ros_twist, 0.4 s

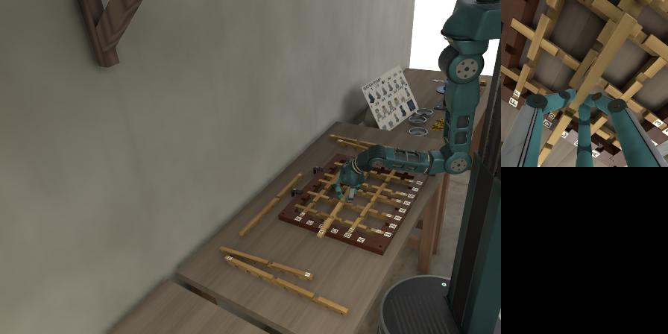R 410 -63 76, 15 -8 -98, -85 49 -17, 7, tips 0 -23 152, 5 3 151, -6 4 147. Base. Camera 611 1263 1072, 10 -85 -52, -99 -5 -12

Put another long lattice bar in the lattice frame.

twist: {linear: {x: 0.000, y: -0.001, z: 0.000}, angular: {x: 0.00, y: 0.00, z: 0.00}}
gripper: {position: 0.022}
thumb: {thumb_x: 0.000, thumb_y: 0.000, thumb_z: 0.000}
index: {index_x: 0.003, index_y: -0.002, index_z: 0.002}
middle: {middle_x: -0.005, middle_y: -0.002, middle_z: 0.003}
cmd_vel: {linear: {x: -0.271, y: 0.005}, angular: {z: -0.097}}
